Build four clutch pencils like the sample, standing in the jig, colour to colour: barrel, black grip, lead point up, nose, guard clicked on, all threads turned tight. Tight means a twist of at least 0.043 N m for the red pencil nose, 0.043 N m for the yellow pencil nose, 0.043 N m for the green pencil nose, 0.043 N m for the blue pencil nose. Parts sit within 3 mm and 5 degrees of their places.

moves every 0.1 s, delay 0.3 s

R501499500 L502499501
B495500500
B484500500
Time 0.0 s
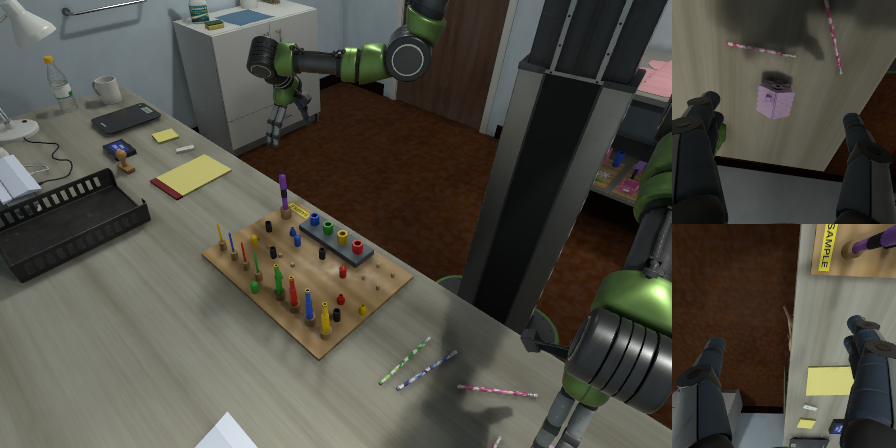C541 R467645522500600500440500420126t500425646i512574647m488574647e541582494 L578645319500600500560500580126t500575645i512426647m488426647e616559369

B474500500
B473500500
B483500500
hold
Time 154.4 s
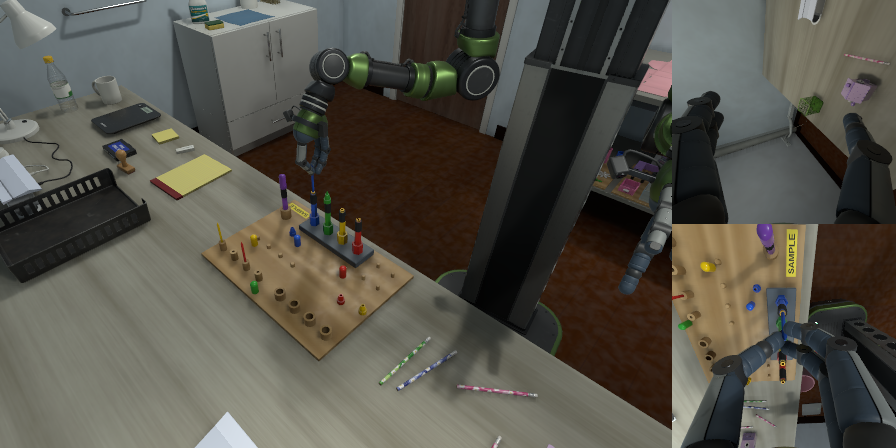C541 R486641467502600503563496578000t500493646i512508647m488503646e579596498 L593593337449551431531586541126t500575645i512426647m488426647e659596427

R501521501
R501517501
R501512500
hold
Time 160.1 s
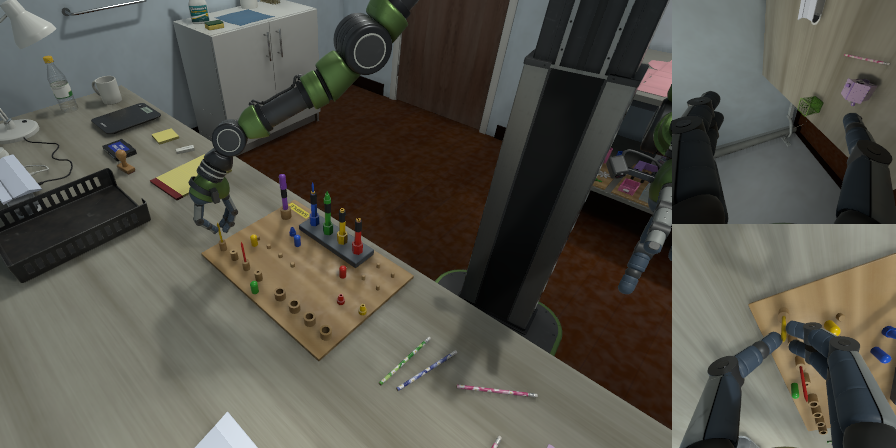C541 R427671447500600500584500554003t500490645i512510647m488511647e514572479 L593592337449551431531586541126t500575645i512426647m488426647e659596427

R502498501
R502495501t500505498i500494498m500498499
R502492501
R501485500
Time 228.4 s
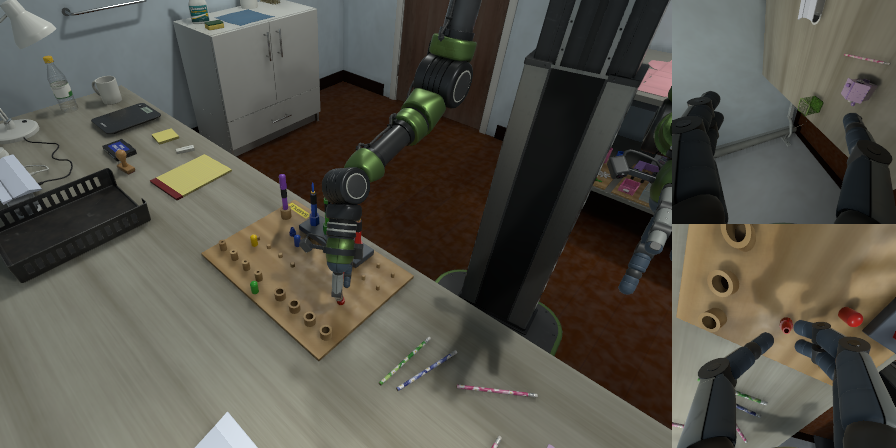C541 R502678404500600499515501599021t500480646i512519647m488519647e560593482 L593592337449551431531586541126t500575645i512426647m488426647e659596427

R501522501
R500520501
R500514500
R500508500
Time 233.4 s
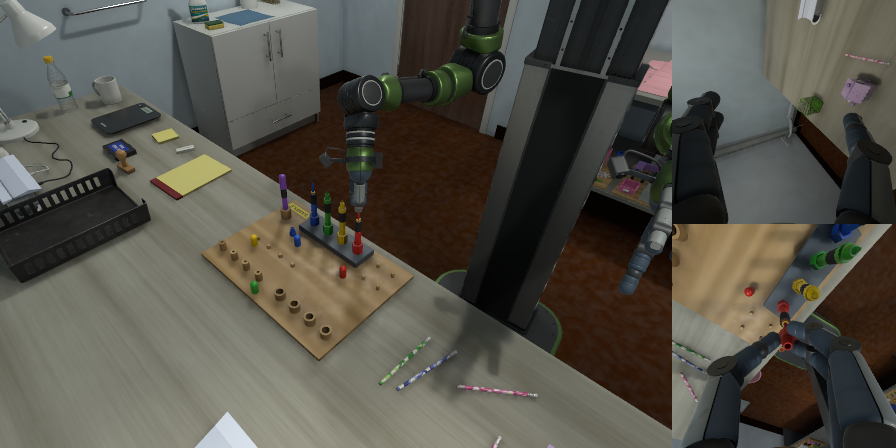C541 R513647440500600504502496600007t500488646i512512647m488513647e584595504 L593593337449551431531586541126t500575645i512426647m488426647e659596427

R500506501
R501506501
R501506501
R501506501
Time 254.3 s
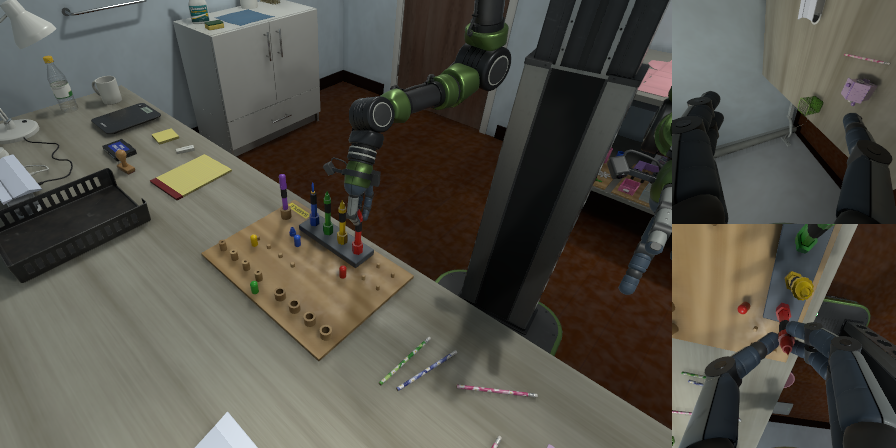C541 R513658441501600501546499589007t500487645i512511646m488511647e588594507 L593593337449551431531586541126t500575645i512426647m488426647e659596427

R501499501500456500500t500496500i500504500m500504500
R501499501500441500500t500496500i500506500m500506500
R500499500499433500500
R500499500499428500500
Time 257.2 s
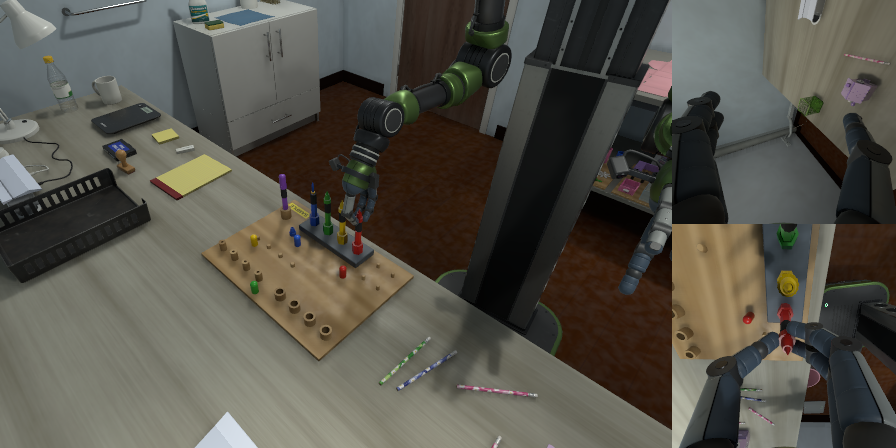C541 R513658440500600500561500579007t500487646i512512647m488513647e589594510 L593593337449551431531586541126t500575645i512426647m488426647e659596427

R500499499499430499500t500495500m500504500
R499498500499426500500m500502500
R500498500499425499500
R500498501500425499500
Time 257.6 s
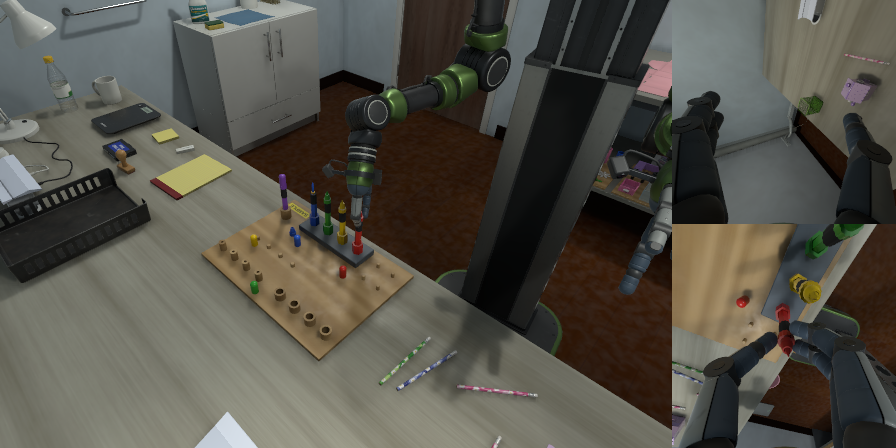C541 R513658441500600501512499599015t500484646i512515647m488516647e587595505 L593593337449551431531586541126t500575645i512426647m488426647e659596426

R501498501500436499500t500506500i500495500m500494500
R501499501500458499500
R501499501500491499500t500506500i500495500m500494500
R500500501501528500500t500506500i500494500m500494500
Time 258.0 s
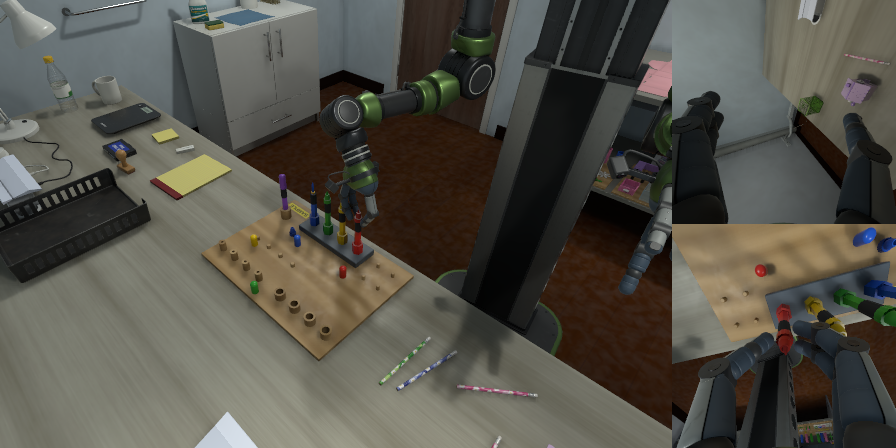C541 R513658441499600500432499573020t500480646i512518647m488518647e575596498 L593593337449551431531586541126t500575645i512426647m488426647e659596427

R501500501501556500500t500502500i500495500m500494500
R501500501500571500500t500503499i500499500m500498499
R501500500499576501500t500506497i500498498m500496498
R501500500499577501500t500510496i500496498m500494497
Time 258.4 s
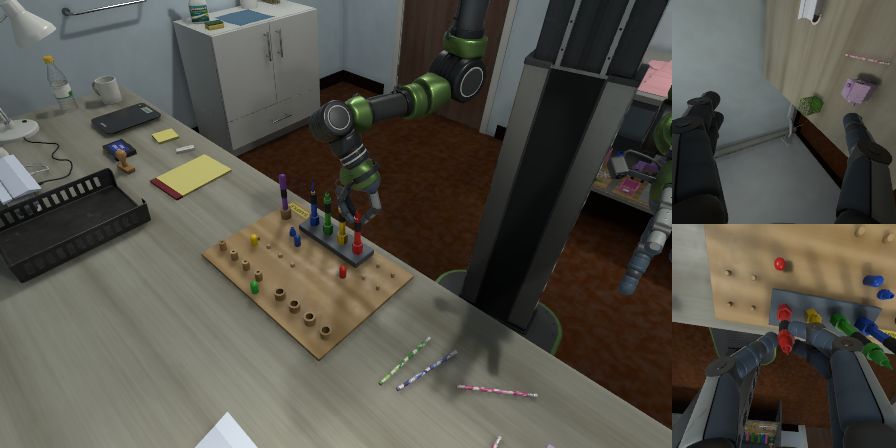C541 R513658441500600500416500554009t500486646i512512647m488513647e572596495 L593593337449551431531586541126t500575645i512426647m488426647e659596427

R500500500499574501500i500495497
R500500500499567502500t500508497
R500500500499561502500t500507497i500495498
R500499500499544502500t500503499i500498500m500497499
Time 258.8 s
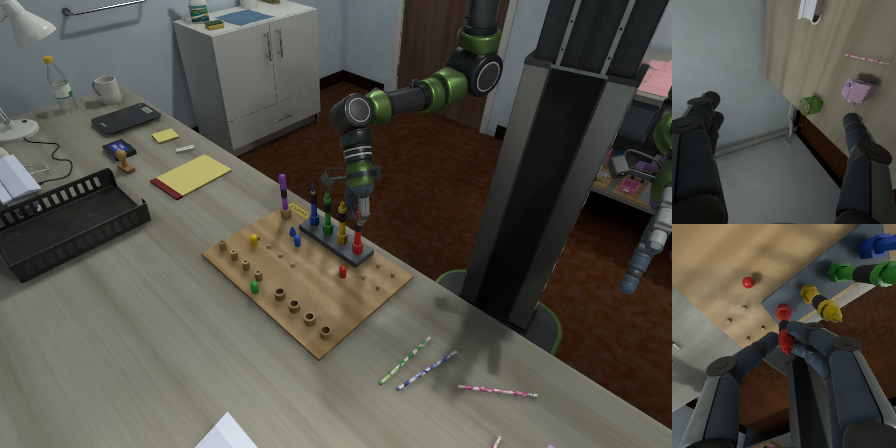C541 R513658441501600501486499599007t500487646i512512647m488512647e583595503 L593592337449551431531586541126t500575645i512426647m488426647e659596427

R500499500499523502500t500499500i500500501m500501500
R500499500500494501500t500498500i500502500m500502500
R501499501500470500500t500497500i500503500m500503500
R501499501500451500500t500496500i500504500m500504500
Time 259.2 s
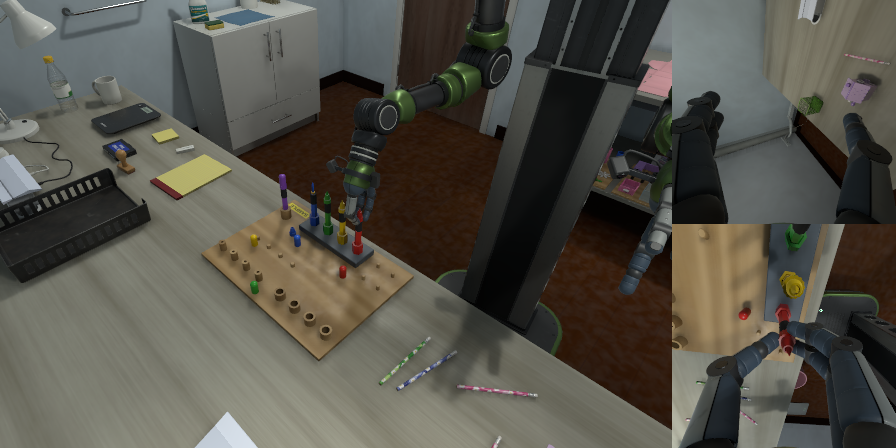C541 R513658441501600500555499583007t500488646i512512646m488512647e589594509 L593593337449551431531586541126t500575645i512426647m488426647e659596427

R501499500499439500500t500495500i500506500m500506500
R500499499499431500500i500503500m500504500
R500499500499427499500
R500498500500425499500
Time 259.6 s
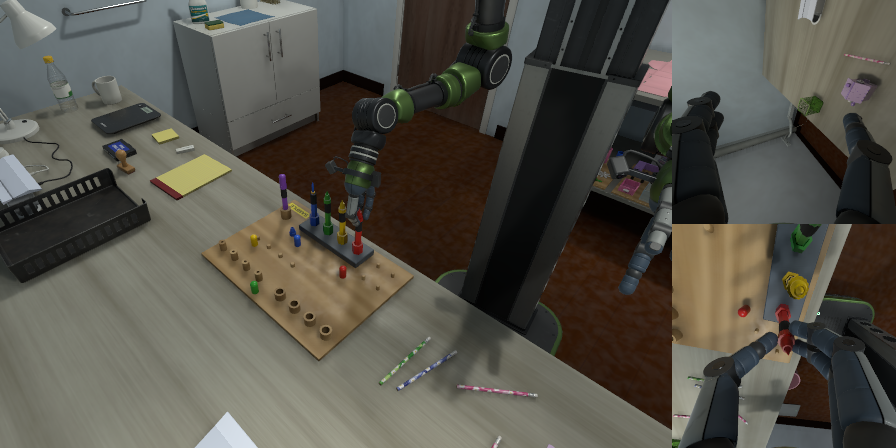C541 R513658441500600501536499593013t500484646i512515647m488515647e589594508 L593593337449551431531586541126t500575645i512426647m488426647e659596426

R500498501500425499500m500500499
R500499501500430499500t500506500i500494500m500493500
R501499501500450498500m500494500
R501499500501479499500t500506500i500494500m500494500
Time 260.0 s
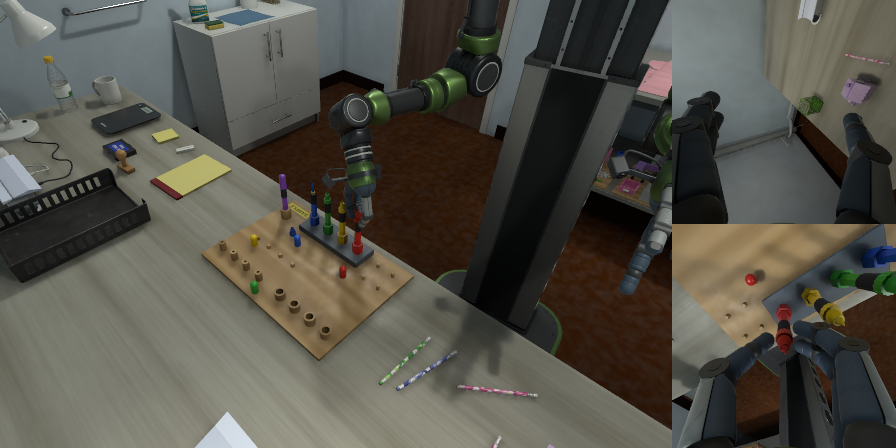C541 R513658441499600500456499590020t500481646i512518647m488519647e580596500 L593593337449551431531586541126t500575645i512426647m488426647e659596427

R501499501501518499500t500506499i500494499m500493499
R501500501500549500500t500501499i500494499m500498499
R501500501500568500500t500503499i500498499m500497499
R501500500500575501500t500506498i500497499m500495498
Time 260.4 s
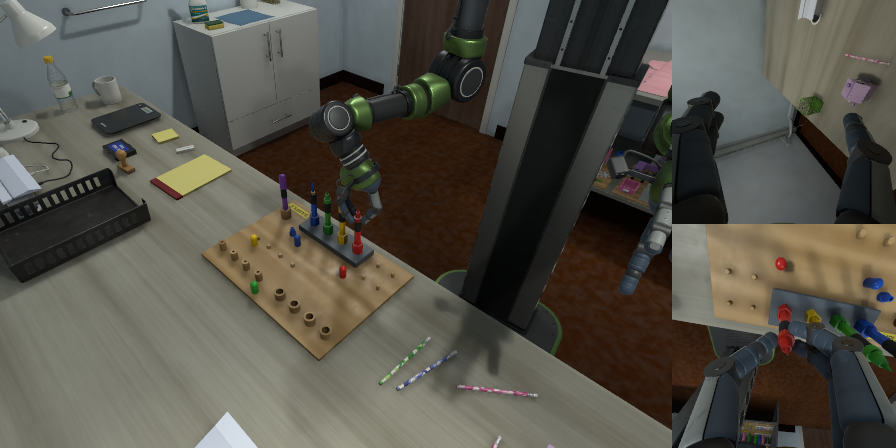C541 R513658441500600500411500546010t500486646i512513647m488514647e570596495 L593593337449551431531586541126t500575645i512426647m488426647e659596427

R500500500500577501500t500510496i500496498m500494497
R500500500499576502500m500494498
R500499500499570502500t500508497i500495498
R500499500499563502500m500494498
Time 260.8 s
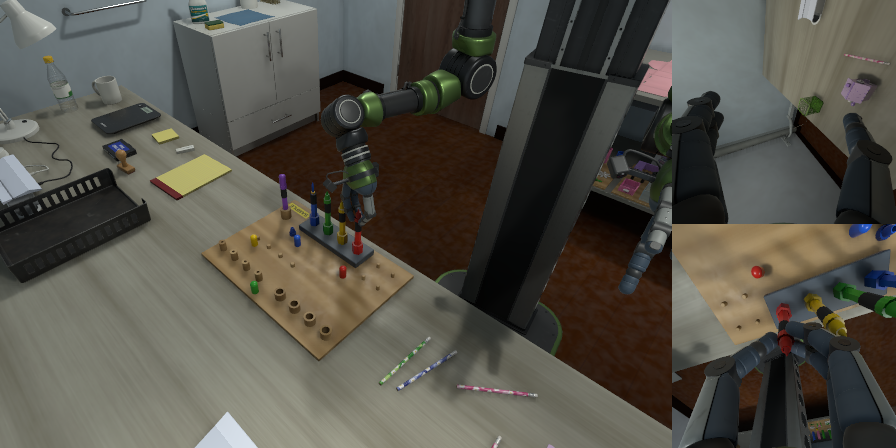C541 R513658441500600501457499590008t500486646i512511647m488512647e579596500 L593592337449551431531586541126t500575645i512426647m488426647e659596427

R500499500498550502500t500504499i500497499m500496499
R500499500t500501500i500499500m500499500
R500499500499504501500t500499500i500501500m500501500
R501499501500476500500t500497500i500503500m500503500
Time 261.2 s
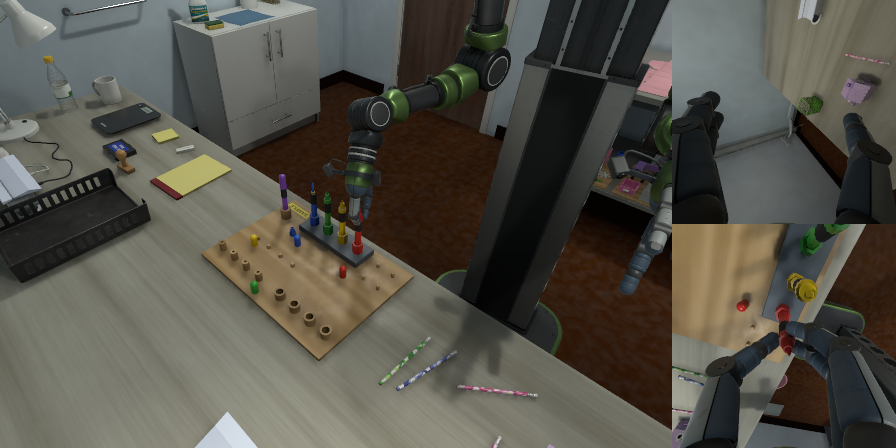C541 R513658441501600501539498592007t500488645i512511647m488512647e588594507 L593593337449551431531586541126t500575645i512426647m488426647e659596427

R501499501501456500500t500496499i500504499m500504499
R501499501500441500500t500495500i500506500m500505500
R500499500499433500500i500505500m500504500
R500499500499428499500t500498500m500502500
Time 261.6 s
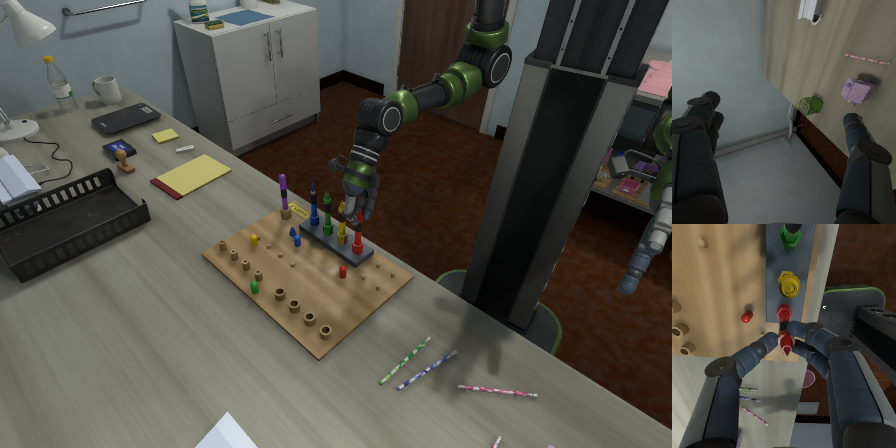C541 R513658441500600500553500585010t500486646i512512647m488514647e589594509 L593593337449551431531586541126t500575645i512426647m488426647e659596426

R500498499499426499500
R500498500500425499500
R501499501500426499500t500502500i500497500m500497500
R501499501500444499500t500505500i500495500m500495500
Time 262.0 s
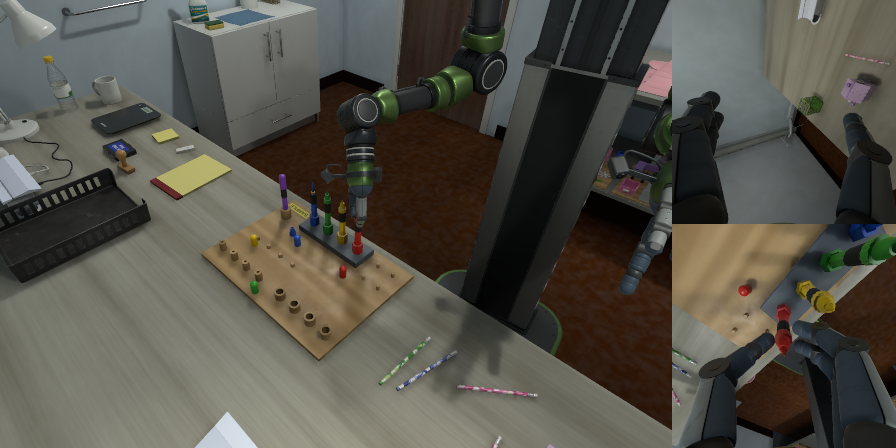C541 R513658441500600501483499599020t500481646i512518647m488518647e584595503 L593593337449551431531586541126t500575645i512426647m488426647e659596426

Ri500495500m500495500
R501499501501507499500t500505500i500495500m500495500
R501500501501540500500t500505500i500495500m500495500
R501500501500564500500t500500501i500495500m500494500
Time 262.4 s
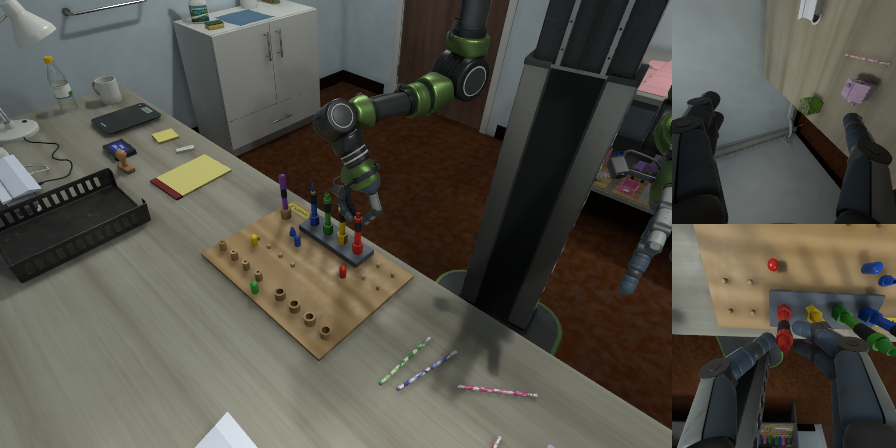C541 R513658441499600500415499553016t500483645i512516647m488516647e572596496 L593593337449551431531586541126t500575645i512426647m488426647e659596427

R501500500499574501500t500502499i500498499m500498499
R500500501499576501500t500506497i500497498m500496498
R500500500499576501500t500509496i500497498
R500500500499572501500i500496498m500496498
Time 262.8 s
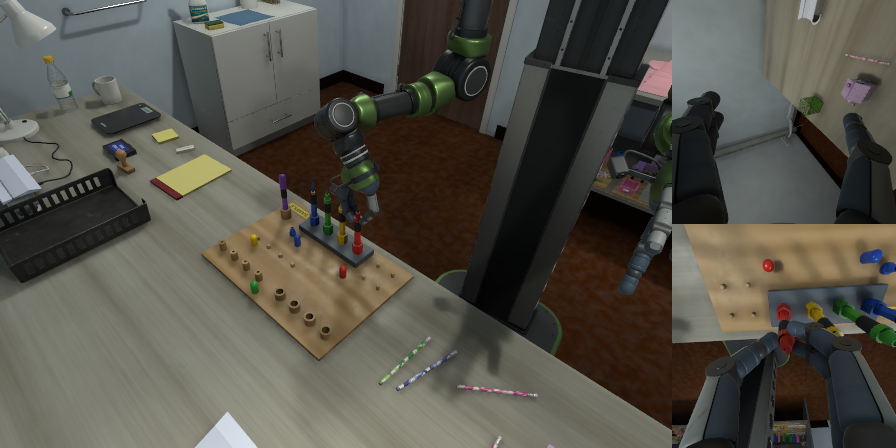C541 R513658441500600501433499575008t500486646i512512647m488512647e575596498 L593593337449551431531586541126t500575645i512426647m488426647e659596427

R500500500499565502500m500494497
R500499500499556502500
R500499500499537502500
hold
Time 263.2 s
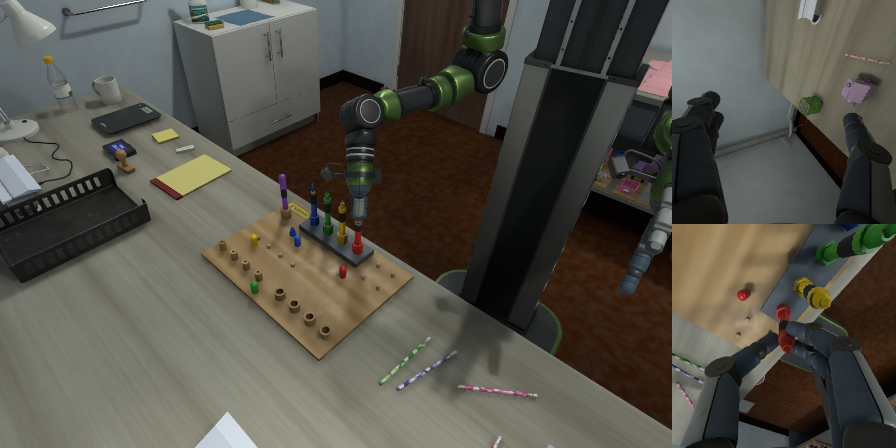C541 R513658441501600501515499599007t500487645i512511646m488512647e587595505 L593593337449551431531586541126t500575645i512426647m488426647e659596427

hold
R501499501500502501500
hold
hold
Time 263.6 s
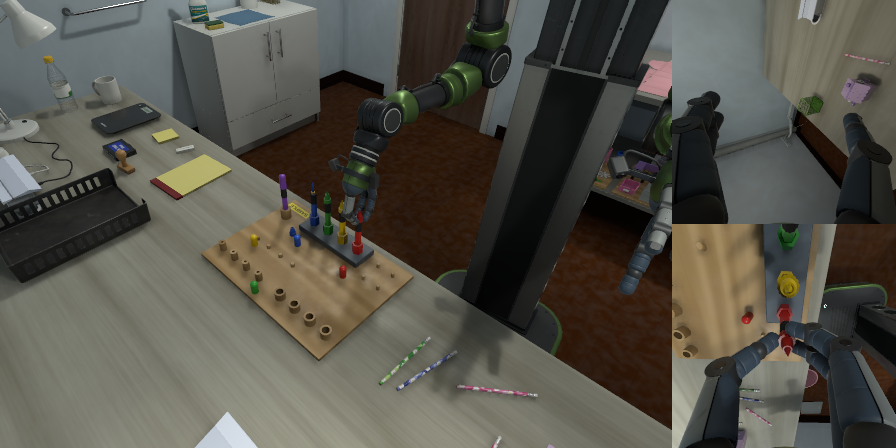C541 R513658441500600500561500579007t500487645i512510646m488513647e589594510 L593593337449551431531586541126t500575645i512426647m488426647e659596427

hold
R501499500500499500500t500505498i500499500m500494498
R501499500500495499500t500501500m500498500
R501499500500480499500t500499500i500501500m500501500
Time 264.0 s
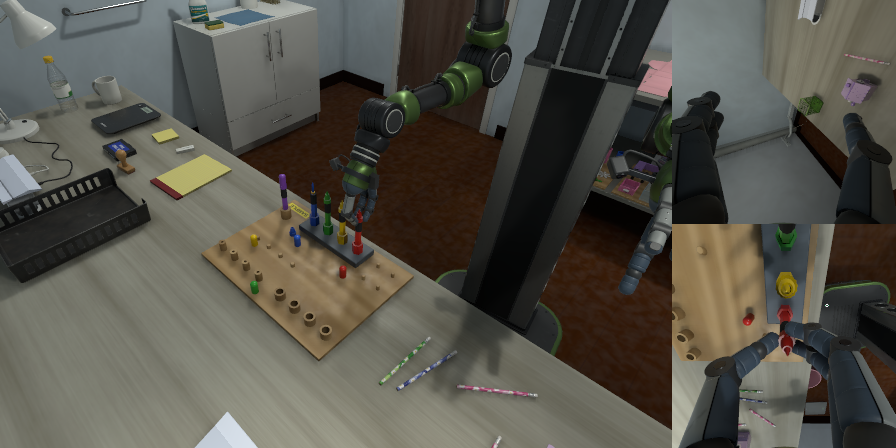C541 R513658441499600500562501578007t500487645i512510646m488513647e589594510 L593593337449551431531586541126t500575645i512426647m488426647e659596427

R501499500500462499500t500498500i500502500m500502500
R501499500500447499500t500497500i500504500m500504500
R501499500499436499500t500496500i500505500m500504500
R500499500499429500500
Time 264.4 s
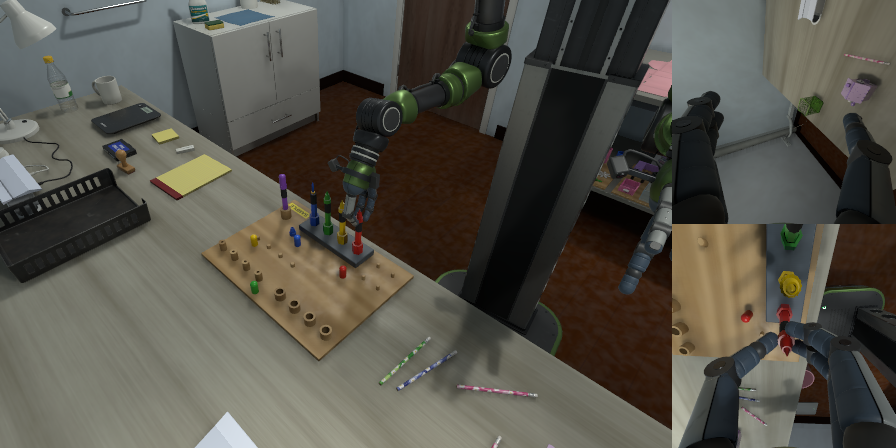C541 R513658441500600500552500585009t500485646i512510646m488514647e589594509 L593592337449551431531586541126t500575645i512426647m488426647e659596427

R500499500498426500500i500504500
R500499500499425499500
R500499501499425499500i500502501
R500498501500435499500t500505500i500497501m500494500
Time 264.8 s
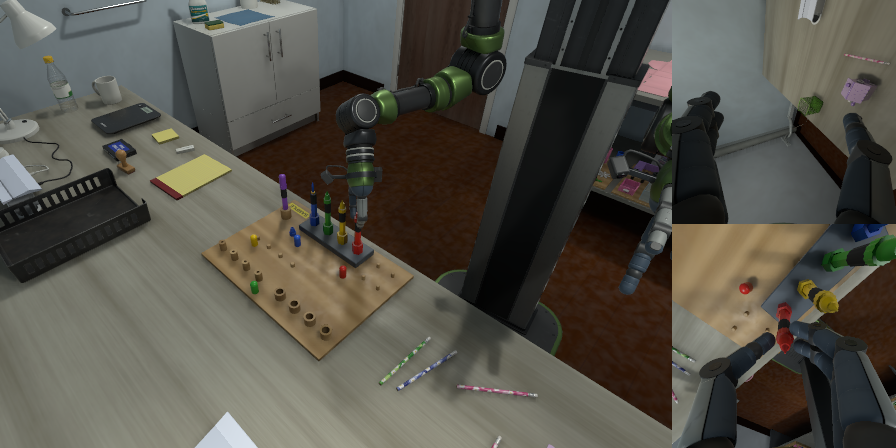C541 R513658441500600501480499598017t500482646i512515646m488518647e584595503 L593593337449551431531586541126t500575645i512426647m488426647e659596427

R500498501500458499500
R501499501501491499500t500505500i500495500m500494499
R501500501501528500500t500505500i500494500m500493499
R501500501501556500500t500500499i500494500m500499499
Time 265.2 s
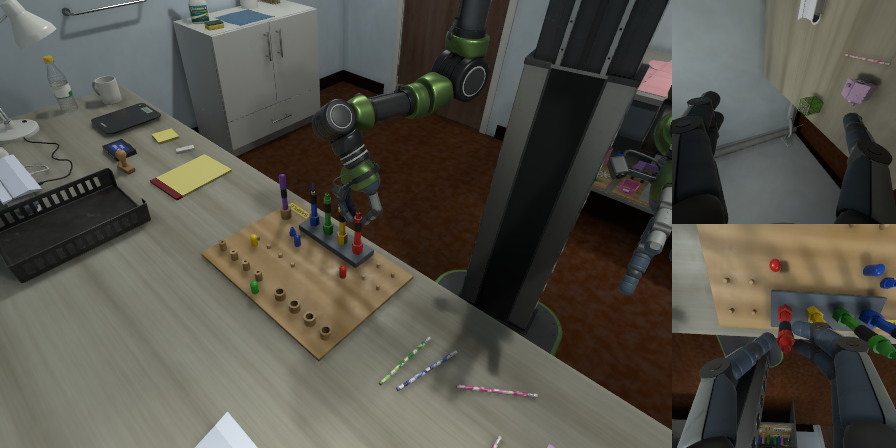C541 R513658441500600499415500552015t500483646i512516647m488516647e572596496 L593593337449551431531586541126t500575645i512426647m488426647e659596427

R501500501500571500500t500502499i500499499m500498499
R501500501500576500500t500505497i500498498m500496498
R501500500500577501500t500510497i500497498m500493498
R500500500500574501500t500511496i500496498m500491497
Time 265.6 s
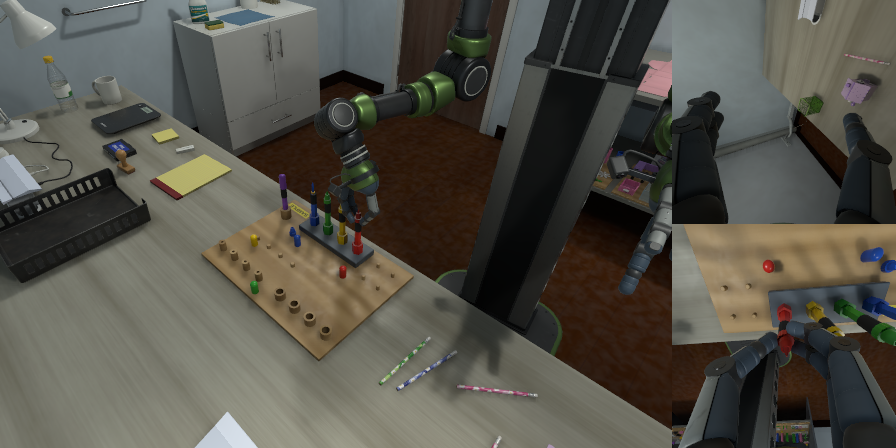C541 R513658441500600501435500576009t500485646i512511647m488513647e574596497 L593593337449551431531586541126t500575645i512426647m488426647e659596427

R500499500499567502500
R501499500499561502500m500489496
R501499500499545502500i500500501
R501499500499526502500i500501501m500487495
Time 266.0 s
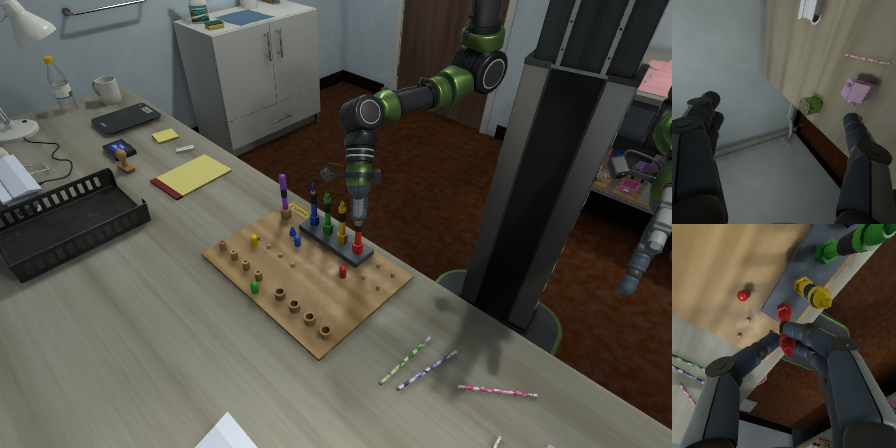C541 R513658441502600501517499598005t500488645i512507645m488514647e585595504 L593593337449551431531586541126t500575645i512426647m488426647e659596427

hold
R501499500
hold
hold
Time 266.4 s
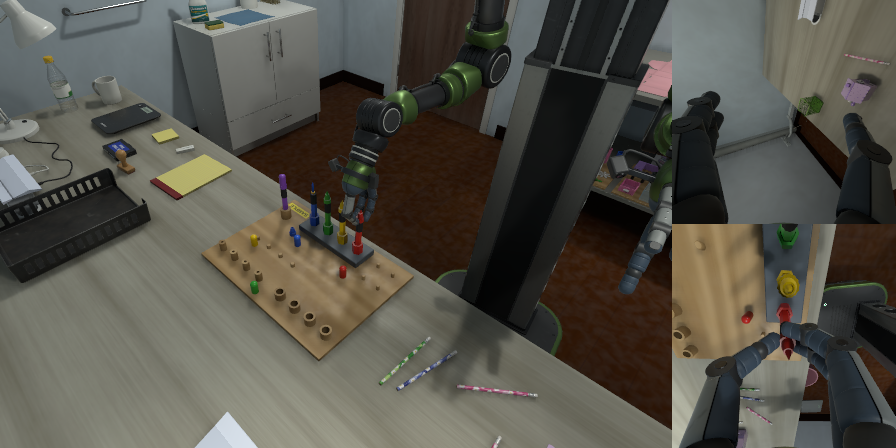C541 R513658441501600499561500579005t500488645i512506645m488515648e589594509 L593592337449551431531586541126t500575645i512426647m488426647e659596427

Rt500507497m500487495
Rt500503499i500501500m500494498
Rt500499500m500501500
R501500501500500500500t500498500i500502500m500502500
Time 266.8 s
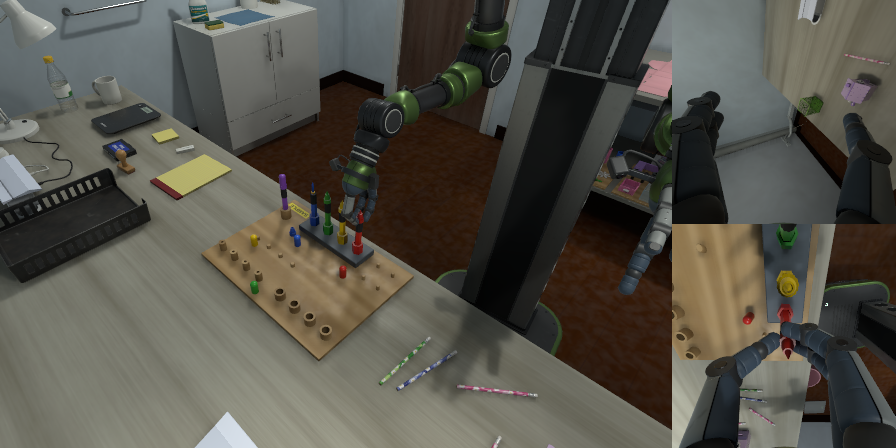C541 R513658440500600500562500579005t500488645i512506645m488515648e589594510 L593593337449551431531586541126t500575645i512426647m488426647e659596426

Rt500497500i500504501m500503500
Rt500496500i500506501m500503500
Rt500494500i500512501m500505499
Ri500514501m500502499
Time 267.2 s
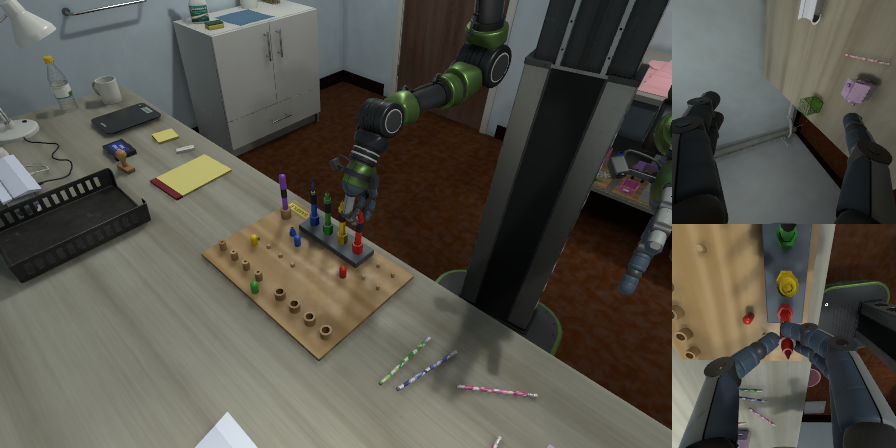C541 R513658440500600500562500579008t500486645i512506644m488517648e589594510 L593593337449551431531586541126t500575645i512426647m488426647e659596427

Ri500514501
Ri500506501
Ri500500501m500499500
R501498500t500499501
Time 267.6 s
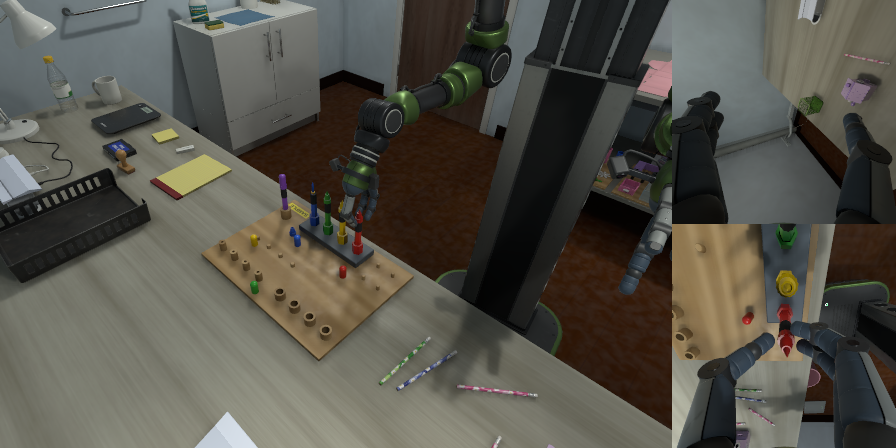C541 R513658440500600500562500579021t500481645i512518645m488521647e589594510 L593593337449551431531586541126t500575645i512426647m488426647e659596427

R501490500
R500480500
R499473502500498500500
R497470503500496500500
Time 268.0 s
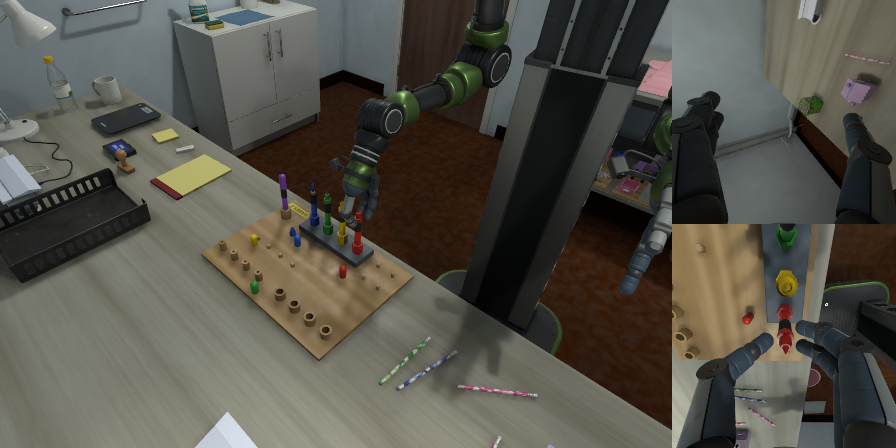C541 R513658440500600500562500579023t500480645i512520647m488520647e589594510 L593593337449551431531586541126t500575645i512426647m488426647e659596427

R490473506500488500500
R481478510500479500500t500501500i500499500
R473485514500471500500
R468490516500466500500
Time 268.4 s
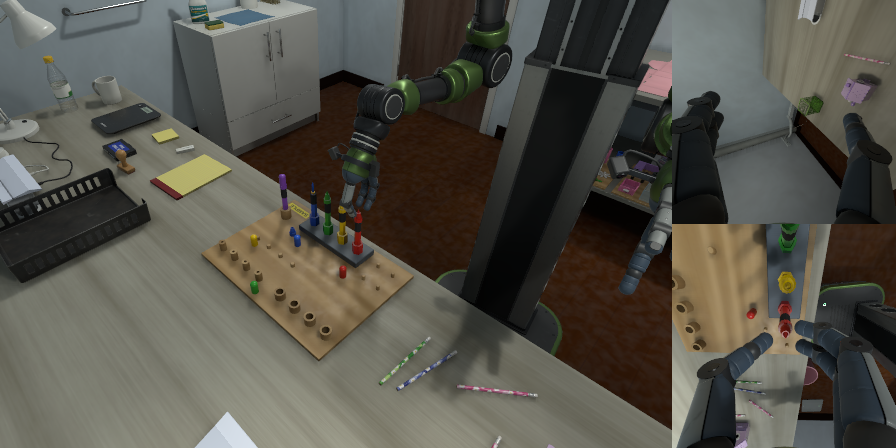C541 R512649441500600500559500580023t500479646i512520647m488520647e590594510 L593593337449551431531586541126t500575645i512426647m488426647e659596427

R467495518500463500500
R466498518500461500500
R466501519500461500500
R466504518500462500500
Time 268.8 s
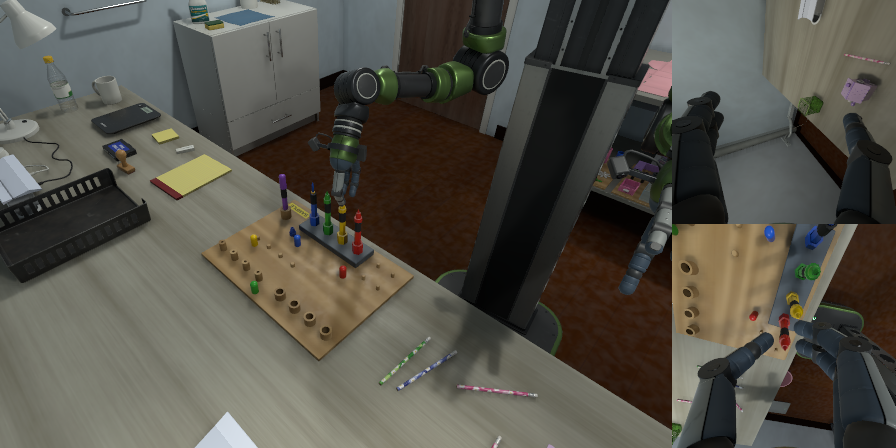C541 R503644445500600500530500595022t500480646i512519646m488520647e586595503 L593593337449551431531586541126t500575645i512426647m488426647e659596426

R466509518500462499500
R466513518500462499500
R466519518500462499500
R467524518500462500500
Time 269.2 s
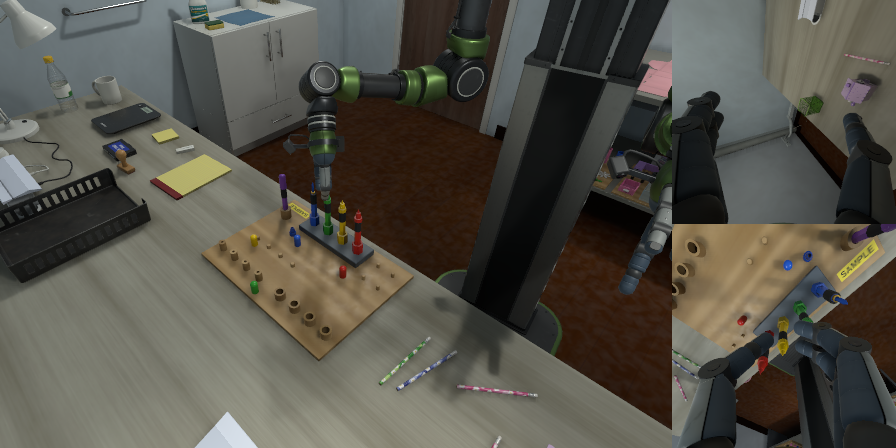C541 R492645451500600500485500599022t500480646i512519646m488520647e572596496 L593593337449551431531586541126t500575645i512426647m488426647e659596427

R468534518500463500500
R470543517500465500500
R476552513500472500500
R483555510500479500500
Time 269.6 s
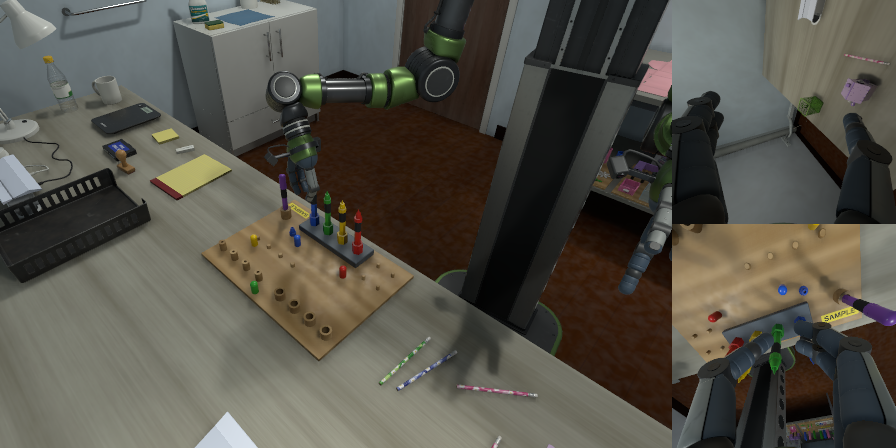C541 R480653457501600500443500582022t500480646i512519646m488520647e555594492 L593593337449551431531586541126t500575645i512426647m488426647e659596427

R491549506500487501500
R497538504500493501500
R501523501
hold
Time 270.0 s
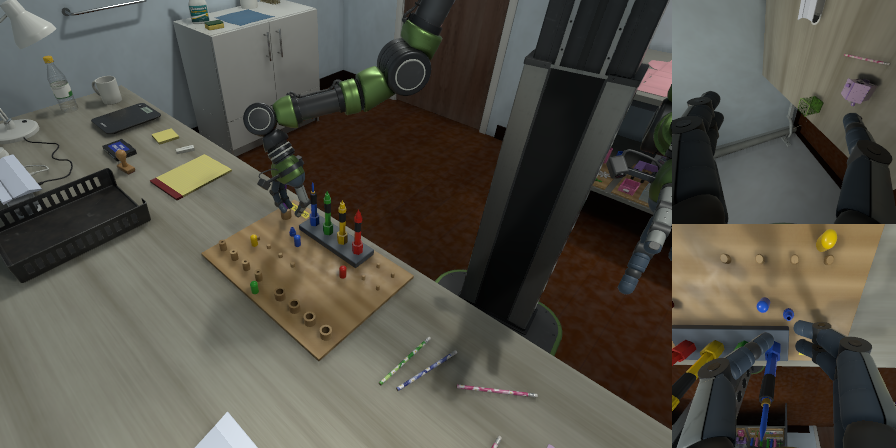C541 R471670461501600500420501560022t500480646i512519646m488520647e538589489 L592592337449551431531586541126t500575645i512426647m488426647e659596427

R501502500
R501500500500500500500
hold
hold
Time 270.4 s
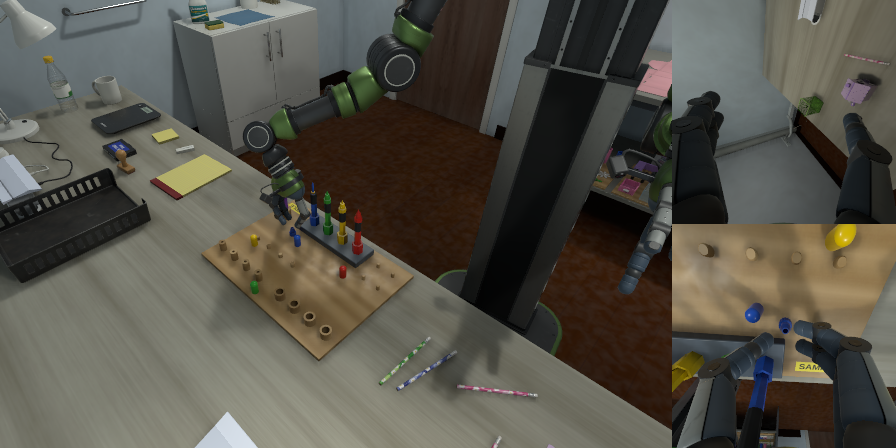C541 R470678462500600500418500557022t500480646i512519646m488520647e532586488 L593592337449551431531586541126t500575645i512426647m488426647e659596427

R502508501
R502517501
R502522501
R501520501
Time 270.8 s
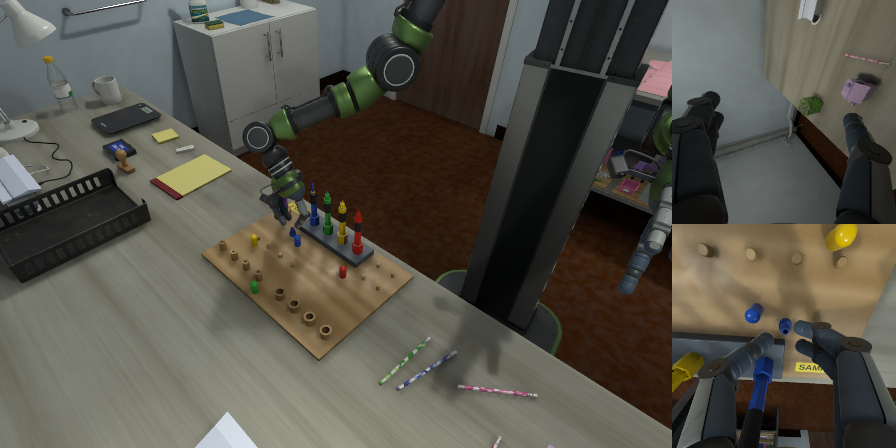C541 R470679462501600500418500557022t500480646i512519646m488520647e532585488 L593593337449551431531586541126t500575645i512426647m488426647e659596427

R501514501
R501508500
R502503500
hold
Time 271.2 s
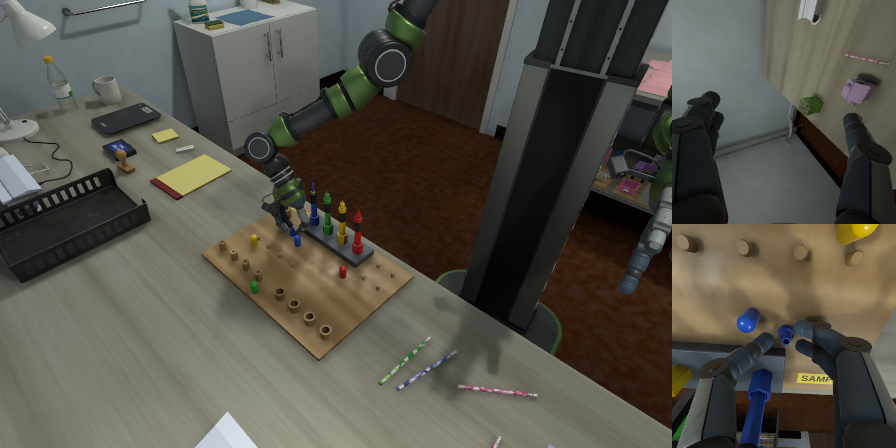C541 R471686462501600500418500557022t500480646i512519646m488520647e527583487 L593592337449551431531586541126t500575645i512426647m488426647e659596427

hold
Rt500506500i500495500m500494500
hold
Rt500506500i500495500m500494500
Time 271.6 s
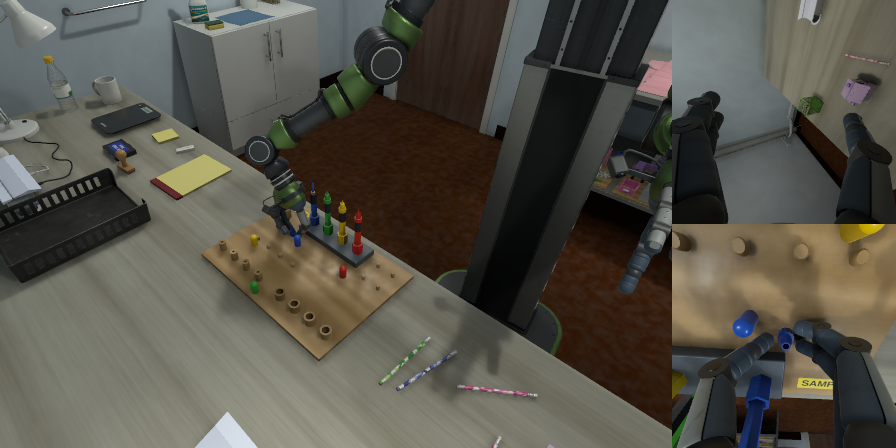C541 R471687462501600500418500557021t500480646i512519646m488520647e525581486 L593592337449551431531586541126t500575645i512426647m488426647e659596427

Rt500506500i500495500m500494500
Rt500506500i500495500m500494500
Rt500501500i500495500m500497500
Rt500504498i500498499m500497498
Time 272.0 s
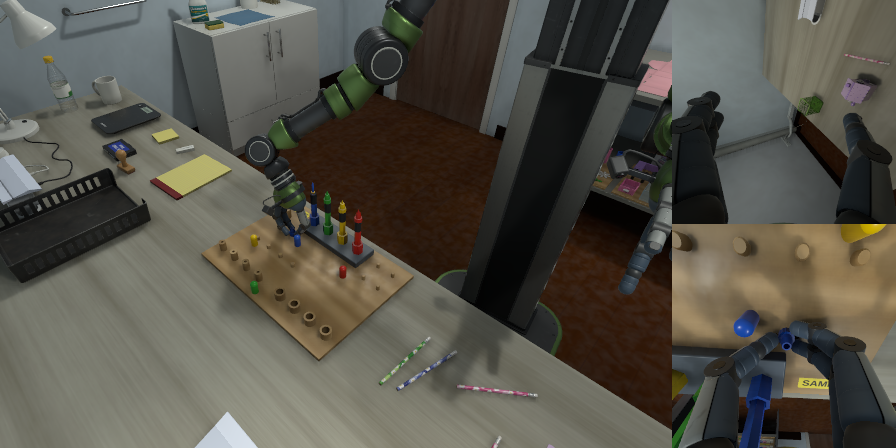C541 R471687462501600500418500557011t500486646i512514647m488514647e525581486 L593593337449551431531586541126t500575645i512426647m488426647e659596427

Rt500507496i500496498m500495497
R501499501t500508496m500494497
R501497501t500508497i500495498
R501494501t500507498
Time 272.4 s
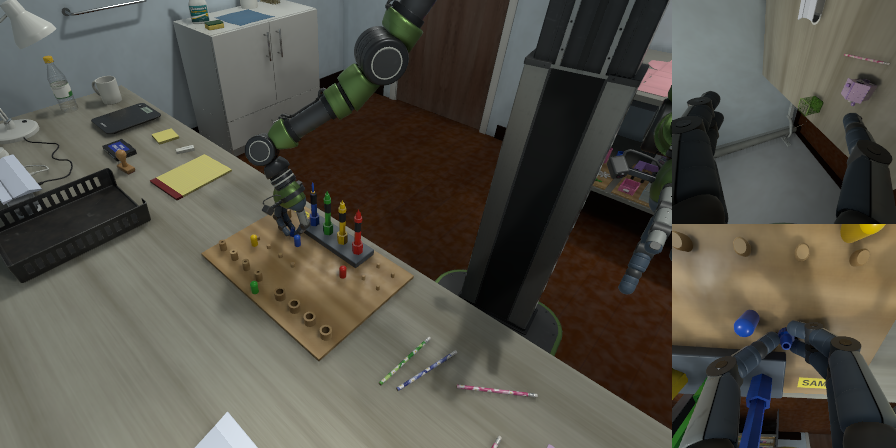C541 R471687462501600500418500557008t500487646i512512647m488512647e525581486 L593593337449551431531586541126t500575645i512426647m488426647e659596427

R501490500
R501487500
R502486500
R501488500
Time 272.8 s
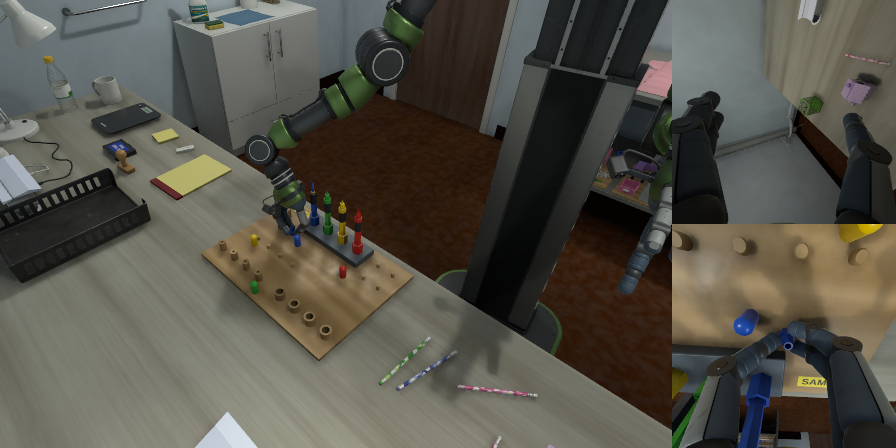C541 R471686462501600500418500557007t500488645i512512647m488512647e526582487 L592592337449551431531586541126t500575645i512426647m488426647e659596427

R501492500
hold
hold
hold
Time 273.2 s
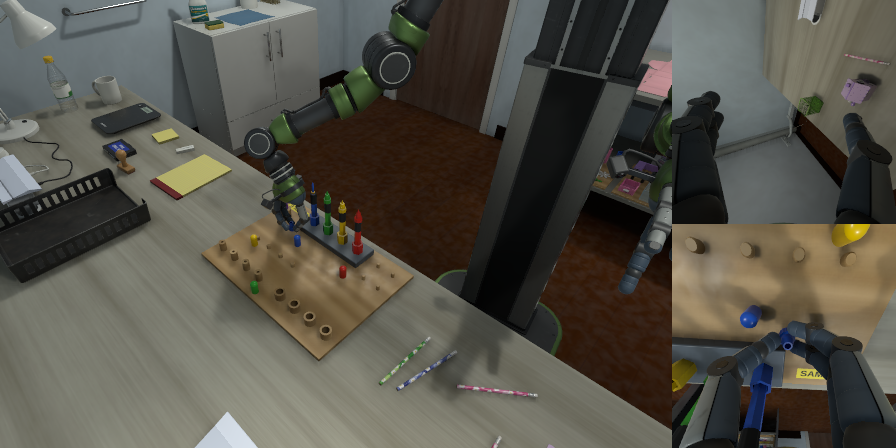C541 R471682462500600500418500557007t500488646i512512647m488512647e529584487 L593592337449551431531586541126t500575645i512426647m488426647e659596427

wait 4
R501489500
R501478500
R502463500500502501500
R504452501500504501500
R507444503499508501500
